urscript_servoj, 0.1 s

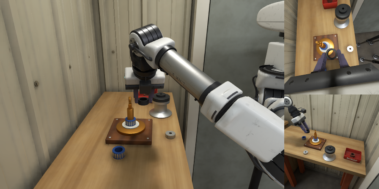R joints -63 94 62 111 58 90 32, 658 -40 1011, 2 -50 -87, -100 -3 0, 34. Torso joints 523. Camera 679 551 1249, -3 -93 -35, -100 3 -1
servoj([-1.1046, 1.6407, 1.0739, 1.9395, 1.0105, 1.5654, 0.5643])
rq_move(175)
set_torso([0.523])

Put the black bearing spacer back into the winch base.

servoj([-0.9883, 1.7194, 1.0578, 1.8115, 0.9916, 1.5746, 0.5422])
rq_move(197)
